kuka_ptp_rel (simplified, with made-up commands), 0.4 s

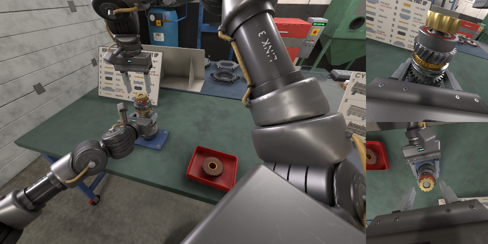R joints 136 16 -134 80 -70 48 -167, 581 -238 260, -1 0 -100, 73 68 0, 61. L joints 67 -2 -80 90 -10 -44 -108, 585 -246 134, 62 -74 -26, -77 -64 0, 72. Torso joints 637. Head -40 41. Camera 117 -55 520, 57 -48 -66, -64 -77 0

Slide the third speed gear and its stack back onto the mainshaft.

R: PTP_REL {A1 -1.05, A2 0.70, A3 0.43, A4 1.15, A5 0.76, A6 -1.89, A7 1.09}
R: GRIP(51.2)
L: PTP_REL {A1 -0.08, A2 -0.25, A3 -0.02, A4 -0.81, A5 -0.30, A6 0.49, A7 0.11}
L: GRIP(94.3)
